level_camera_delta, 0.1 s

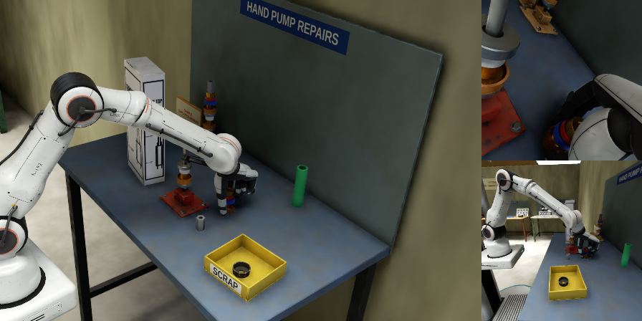R 26 960 1382, 0 100 0, 34 0 94, 38, tips 22 36 176, 34 95 178, 9 96 178, -14 57 87, -30 57 79. Camera 981, 3 50 86, 100 -7 0

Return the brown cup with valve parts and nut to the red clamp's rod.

R500500500500500500485t500511498i499495499m500496499r499501496l500501497
